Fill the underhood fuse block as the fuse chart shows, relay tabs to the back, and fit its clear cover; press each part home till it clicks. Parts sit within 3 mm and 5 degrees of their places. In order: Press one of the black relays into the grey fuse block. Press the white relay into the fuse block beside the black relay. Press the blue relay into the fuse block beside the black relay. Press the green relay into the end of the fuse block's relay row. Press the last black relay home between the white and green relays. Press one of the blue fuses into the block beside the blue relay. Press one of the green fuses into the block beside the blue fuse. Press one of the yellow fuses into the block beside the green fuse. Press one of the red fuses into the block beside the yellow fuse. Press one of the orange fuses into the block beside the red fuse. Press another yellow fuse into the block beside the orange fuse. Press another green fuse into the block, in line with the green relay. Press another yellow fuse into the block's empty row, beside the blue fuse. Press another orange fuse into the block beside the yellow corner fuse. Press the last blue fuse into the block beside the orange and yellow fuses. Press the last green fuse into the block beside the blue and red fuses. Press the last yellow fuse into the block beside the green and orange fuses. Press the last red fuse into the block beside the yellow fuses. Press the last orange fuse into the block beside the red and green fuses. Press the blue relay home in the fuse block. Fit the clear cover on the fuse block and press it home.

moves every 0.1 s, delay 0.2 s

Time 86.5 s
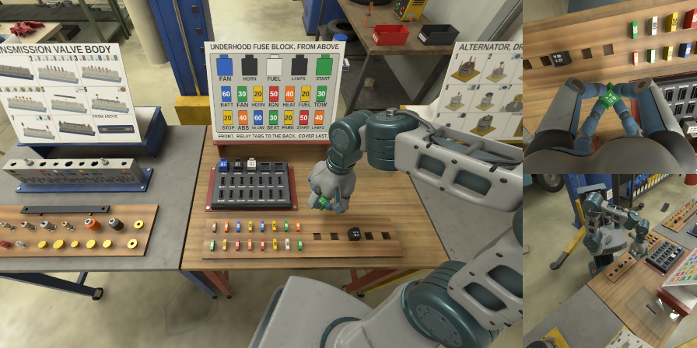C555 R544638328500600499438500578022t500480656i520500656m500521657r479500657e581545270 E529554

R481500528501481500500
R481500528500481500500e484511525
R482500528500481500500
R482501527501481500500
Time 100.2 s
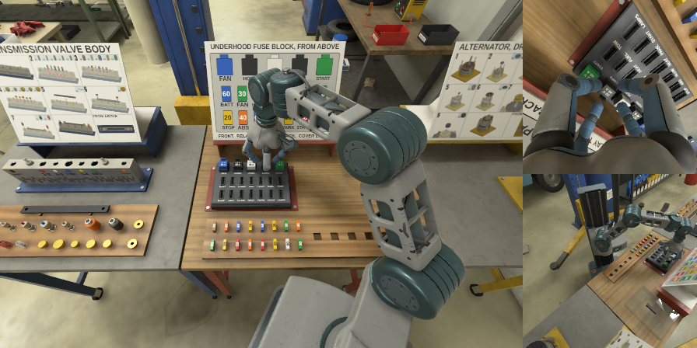C555 R505639366500600500400500497043t500469657i530500657m500531657r470500658e547562309 E529554

Rt500505500i495500500m500495500r506500500
Rt500505500i495500500m500495500r506500500
Rt500505500i495500500m500495500r506500500
Rt500505500i495500500m500495500r506500500
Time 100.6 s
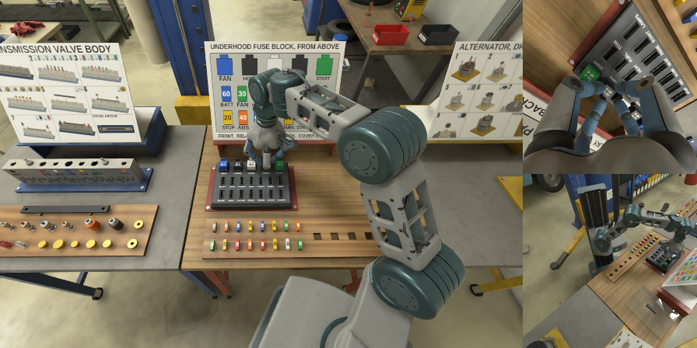C555 R505639366500600500400500497030t500476657i524500657m500525657r478500658e547562309 E529554

Rt500505500i495500500m500495500r506500500
Rt500505500i495500500m500495500r506500500
Rt500505500i495500500m500495500r506500500
Rt500505500i495500500m500495500r506500500
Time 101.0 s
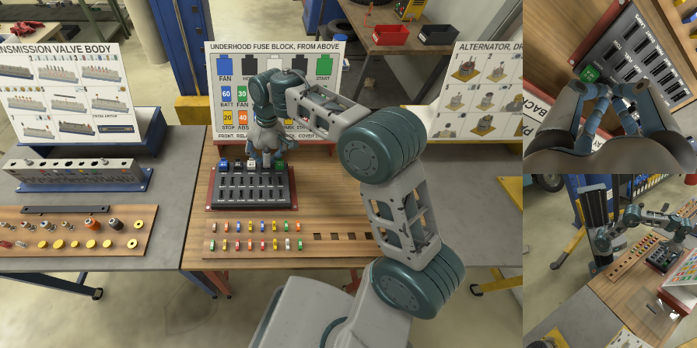C555 R505639366500600500400500497017t500482658i518500657m500519657r485500658e547562309 E529554

Rt500505500i495500500m500495500r506500499
Rt500506500i495500500m500495500r505500499
Rt500507500i495500500m500494500
R500504500t500506498i494500499m500493499
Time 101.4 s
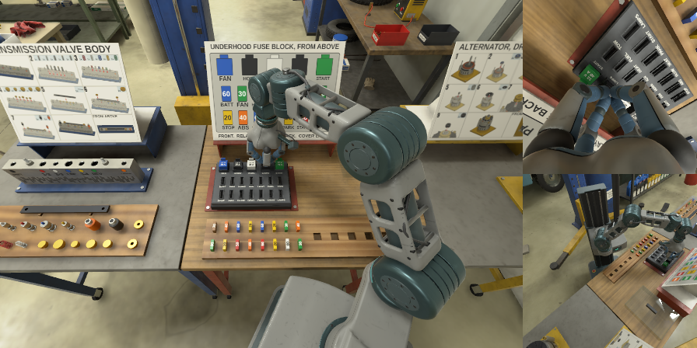C555 R505639366500600500400500497007t500487658i513500658m500514658r490500659e547562309 E529554

R500509500i496500498m500495498r507500497
R500513500t500508496i492500496m500491495r510500495
R500513500
R501513500m500492496r508500496
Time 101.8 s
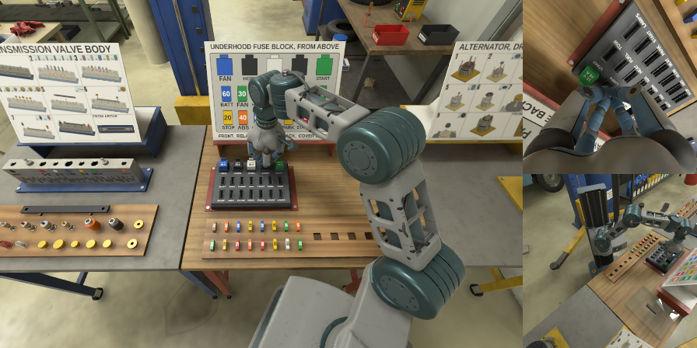C555 R505641366500600500400500497004t500489660i511500659m500512660r490500660e547562309 E529554

R500515501t500517490i478500487m500478487r522500486
R500514501t500527483i465500474m500464474r536500473
Rt500532478i459500465m500458465r542500464
R499514501t500531478i460500466r542500464
